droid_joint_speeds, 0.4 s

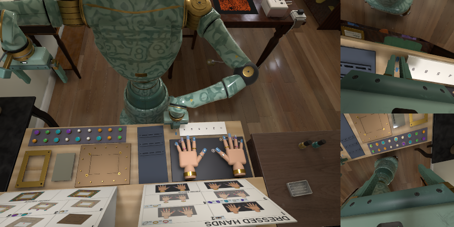R joints 123 68 -86 124 -116 135 -171, 357 -295 1142, -1 1 -100, 1 -100 -1, 110. L joints 82 39 -109 113 89 -82 104, 385 162 792, 0 0 -100, 0 100 0, 13. Torso joints 315. Base. Camera 784 75 1682, -47 7 -88, 5 100 5

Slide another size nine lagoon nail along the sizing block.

[0.00, 0.00, 0.00, 0.00, 0.00, 0.00, 0.00, 0.00, 0.03, 0.01, 0.00, 0.03, 0.03, -0.02, 0.01, 0.88, 0.000, 0.000, 0.000, 0.000]
